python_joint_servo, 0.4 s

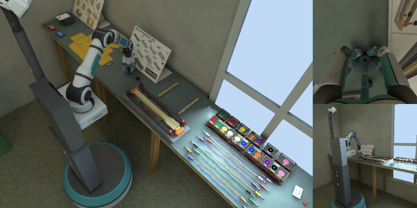R joints -24 54 83 0 44 91, 622 254 21, 0 0 -100, 40 -92 0, 31, tips 0 -23 147, 22 -7 146, 14 19 147, -14 19 147, -22 -7 146. Torso joints 754. Base. Camera -278 -961 1446, 45 43 -78, 73 -69 3
arm.servo_j([-0.424, 0.936, 1.444, -0.002, 0.761, 1.586])
arm.gripper.move(0.031)
arm.move_thumb(0.000, -0.023, 0.147)
arm.move_index(0.022, -0.007, 0.146)
arm.move_middle(0.014, 0.019, 0.147)
arm.move_ring(-0.014, 0.019, 0.147)
arm.move_little(-0.022, -0.007, 0.146)
torso.move(0.754)
base.move(0.000, 0.000, 0.000)

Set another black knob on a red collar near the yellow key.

arm.servo_j([-0.424, 0.931, 1.449, -0.002, 0.762, 1.586])
arm.gripper.move(0.013)
arm.move_thumb(0.000, -0.007, 0.138)
arm.move_index(0.003, -0.001, 0.135)
arm.move_middle(0.002, 0.002, 0.135)
arm.move_ring(-0.001, 0.001, 0.134)
arm.move_little(-0.003, -0.001, 0.135)
